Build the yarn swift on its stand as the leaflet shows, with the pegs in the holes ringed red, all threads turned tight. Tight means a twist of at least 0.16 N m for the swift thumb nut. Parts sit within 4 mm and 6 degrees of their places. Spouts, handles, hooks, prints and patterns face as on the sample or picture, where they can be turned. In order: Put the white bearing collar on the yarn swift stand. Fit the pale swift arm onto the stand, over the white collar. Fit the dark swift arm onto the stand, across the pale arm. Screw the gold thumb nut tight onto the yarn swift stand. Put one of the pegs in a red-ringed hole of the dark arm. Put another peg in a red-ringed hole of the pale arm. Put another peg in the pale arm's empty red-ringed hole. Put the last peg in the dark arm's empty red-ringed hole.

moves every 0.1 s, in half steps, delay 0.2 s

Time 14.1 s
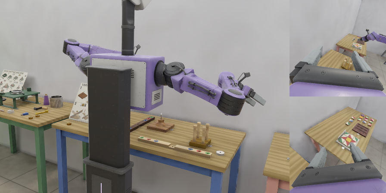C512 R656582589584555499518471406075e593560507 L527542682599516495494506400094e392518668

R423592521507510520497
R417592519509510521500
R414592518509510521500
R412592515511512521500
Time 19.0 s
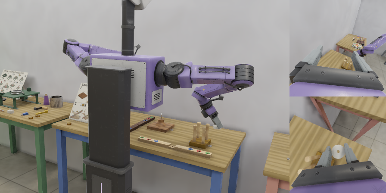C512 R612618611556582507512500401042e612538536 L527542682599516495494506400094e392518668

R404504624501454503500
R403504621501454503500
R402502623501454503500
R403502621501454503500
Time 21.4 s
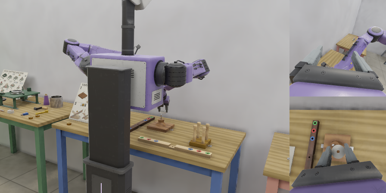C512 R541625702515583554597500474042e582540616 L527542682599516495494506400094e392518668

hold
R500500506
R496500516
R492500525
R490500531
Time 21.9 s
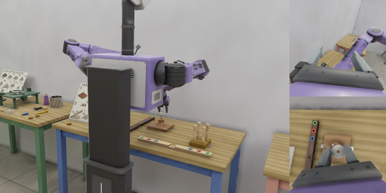C512 R541626702515583554597499474042e582540616 L527542682599516495494506400094e392518668

R490498531
R491498529
R492500520
R495502513
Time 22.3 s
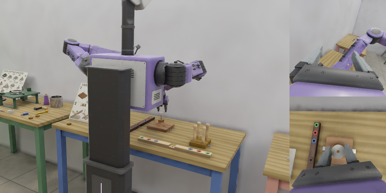C512 R540626707515583554597499474042e578542618 L527542683599516495494506400094e392518668

R498504506
R499506504
R499512502
R500520500
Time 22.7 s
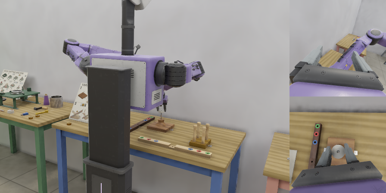C512 R539626709515583554597499474042e576543620 L527542682599516495494506400094e392518668

R500524500
R501526498
R501522498
R501518498
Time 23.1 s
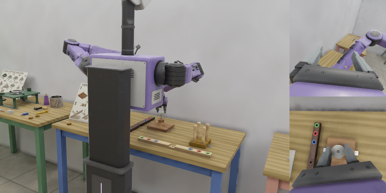C512 R539629709515583554597499474042e575545620 L527542682599516495494506400094e392518668

hold
R500506500
hold
hold
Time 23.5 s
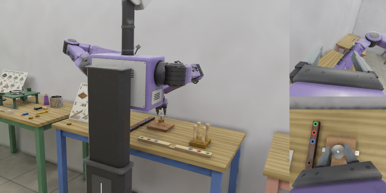C512 R539632709515583554597499474042e575547620 L527542682599516495494506400094e392518668

hold
R500510500
R500522500
R500534500
R500536500
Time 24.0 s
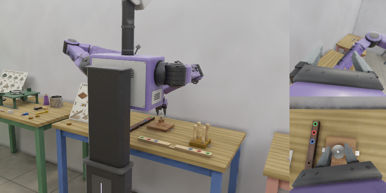C512 R539633709515583554597499474042e575547620 L527542682599516495494506400094e392518668

R500530500
R501520498
hold
hold
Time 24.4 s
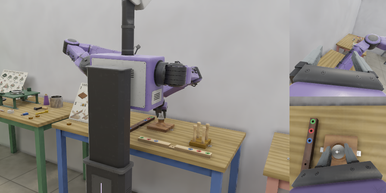C512 R539638709515583554597499474042e573551620 L527542683599516495494506400094e392518668

hold
R500500500500500500519
hold
hold
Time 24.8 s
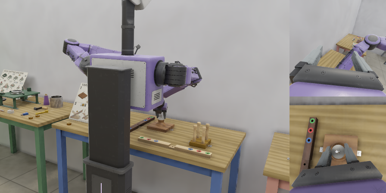C512 R539639709515583554597499474043e573552620 L527542682599516495494506400094e392518668

R500500500
R500498500
R498490493
R497476486
R493452469
R495432453
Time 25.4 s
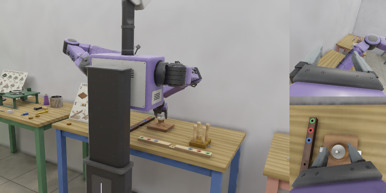C512 R539639709515583554597499474061e573551620 L527542682599516495494506400094e392518668

R515418439500502500500
R546418432500504500500
R581434435500506500500
R607452441500508500500
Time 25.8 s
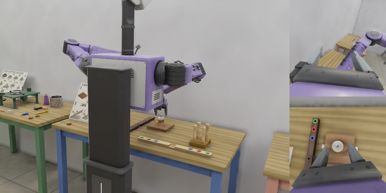C512 R538629703515583554597500474061e579543618 L527542683599516495494506400094e392518668

R624466448500508500500
R629470452500508500500
R633474451500508500500
R630472452500510500500
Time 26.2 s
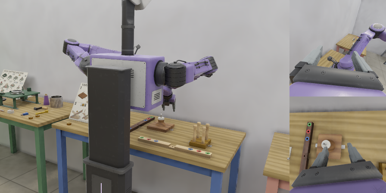C512 R553620693517582554595500470061e592535608 L527542682599516495494506400094e392518668

R630472452500510500500
R630474452500510500500
R630474452500510500500
R630474452500510500500
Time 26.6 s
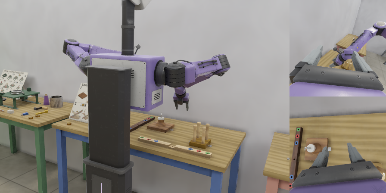C512 R574615685520582553594500466061e603531593 L527542682599516495494506400094e392518668

R629472452500508500500
R630472452501508498500
R630472452501508498500
R629474452501510498500
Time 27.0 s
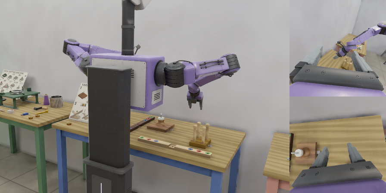C512 R596611677522582552592500461061e610529578 L527542682599516495494506400094e392518668

R623474454500510500500
R613476458500508500500
R588482468500506500500
R560488478
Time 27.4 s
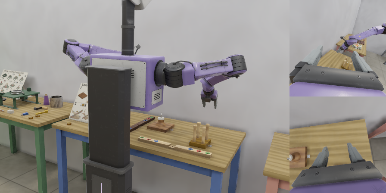C512 R617607669525582552590500457061e613530564 L527542682599516495494506400094e392518668

R530494488
R515496495
R505498498500502500500
hold
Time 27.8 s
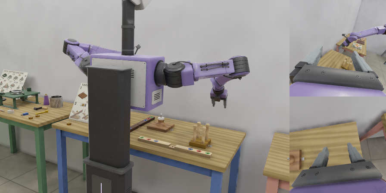C512 R628604665526582551589500454061e614530558 L527542682599516495494506400094e392518668

hold
hold
L501504498
L507518498500500504500
L517546494499500513500
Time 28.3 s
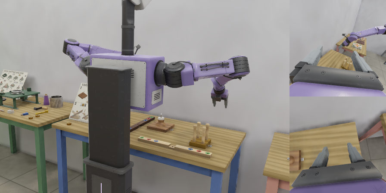C512 R629604664526582551589500454061e614530558 L527542682599516495494506400094e392518668

L532584489502502522500
L545624479503504531500
L553662463504508540500
L553692441504510549500
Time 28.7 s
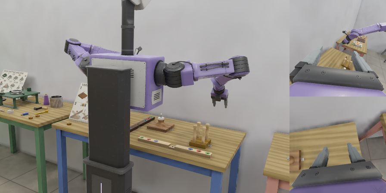C512 R629604664527582551589500454061e614530558 L529548682598521495493506400094e395517670

L547716418507516552500
L539728391509522555500
L526730368509526555500e666540537
L510720349510532551500e665554524
